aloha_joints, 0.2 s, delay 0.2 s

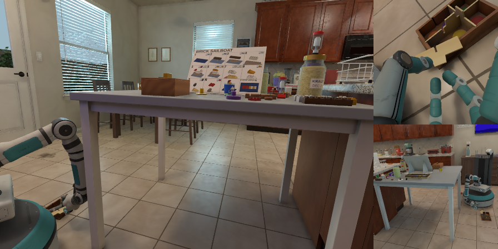R joints -2 60 116 71 57 -5, 388 208 111, -26 79 -56, 32 -48 -82, 23, tips 0 -21 146, 111 -36 130, 11 15 146, -11 15 146, -112 -37 130. Torso joints 42. Base. Camera 200 -1086 888, 67 71 -21, 73 -68 3
[-0.026, 1.042, 2.028, 1.238, 0.997, -0.080, 0.15, 0.000, -0.021, 0.146, 0.111, -0.036, 0.130, 0.011, 0.015, 0.146, -0.011, 0.015, 0.146, -0.112, -0.037, 0.130, 0.042, 0.000, 0.000, 0.000]

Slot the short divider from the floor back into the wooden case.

[0.016, 1.285, 1.841, 1.238, 1.179, 0.009, 0.16, 0.000, -0.021, 0.146, 0.113, -0.037, 0.129, 0.012, 0.017, 0.147, -0.012, 0.017, 0.147, -0.111, -0.036, 0.131, 0.042, 0.000, 0.000, 0.000]
